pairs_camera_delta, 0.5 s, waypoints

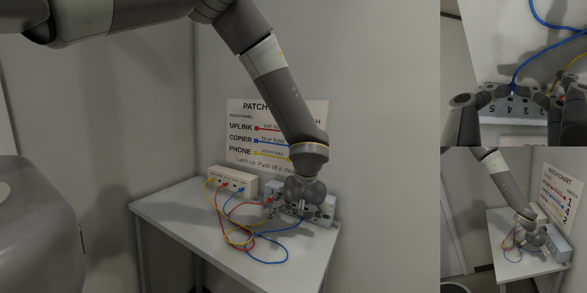R 263 222 649, 18 79 58, -87 -15 46, 7, tips 0 -18 159, 30 93 176, 0 12 161, -30 93 176. Camera 421, 1 -97 -23

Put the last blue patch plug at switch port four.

position x=+5 y=-1 z=+7 rotation rx=-0.3 ry=-0.1 rz=+0.4 grip=-7 thumb thumb_x=+0 thumb_y=+6 thumb_z=-4 index index_x=+0 index_y=+1 index_z=+0 middle middle_x=+0 middle_y=-10 middle_z=-6 ring ring_x=+0 ring_y=+0 ring_z=+0
